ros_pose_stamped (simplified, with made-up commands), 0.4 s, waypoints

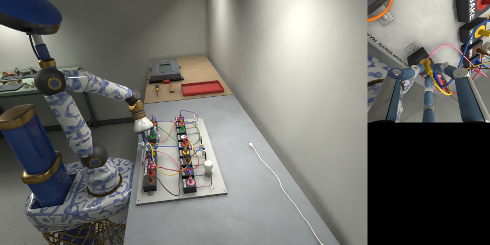R 288 76 80, 20 -36 -91, 45 -80 41, 22, tips 0 -19 146, 17 9 146, -17 9 147. Base. Camera 413 -753 702, 4 85 -52, 99 -9 -7
pose: {position: {x: 0.2882, y: 0.0761, z: 0.0802}, orientation: {x: 0.946, y: 0.247, z: 0.053, w: 0.203}}
gripper: {position: 0.0225}
thumb: {thumb_x: 0.0000, thumb_y: -0.0189, thumb_z: 0.1464}
index: {index_x: 0.0171, index_y: 0.0094, index_z: 0.1461}
middle: {middle_x: -0.0168, middle_y: 0.0095, middle_z: 0.1466}
base: {forward: 0.0000, left: 0.0000, turn_left: 0.000}

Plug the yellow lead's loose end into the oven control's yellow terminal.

pose: {position: {x: 0.2917, y: 0.0734, z: 0.0938}, orientation: {x: 0.968, y: 0.251, z: 0.002, w: 0.002}}
thumb: {thumb_x: 0.0000, thumb_y: -0.0187, thumb_z: 0.1464}
index: {index_x: 0.0177, index_y: 0.0092, index_z: 0.1457}
middle: {middle_x: -0.0167, middle_y: 0.0095, middle_z: 0.1466}
